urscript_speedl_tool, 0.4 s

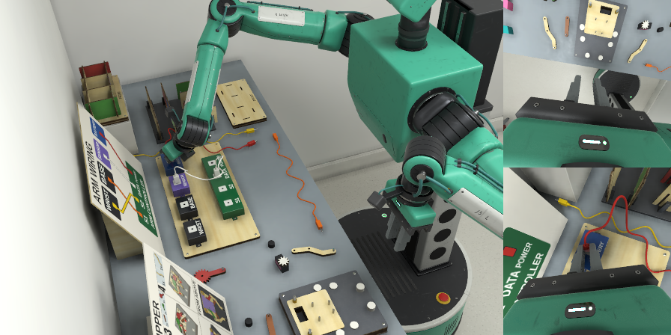R -310 1084 1271, -47 77 43, 67 -1 74, 11. L 244 883 742, -13 99 -4, -31 -1 95, 25. Base. Camera 1143, -4 67 74, 100 6 0

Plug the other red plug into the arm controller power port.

speedl(in_tool([0.001, 0.001, -0.005, 0.00, 0.00, 0.00]), a=5) # right
rq_move(197) # right
speedl(in_tool([0.000, 0.000, 0.000, 0.00, 0.00, 0.00]), a=5) # left
rq_move(197) # left
set_base([0.000, 0.000, 0.000])
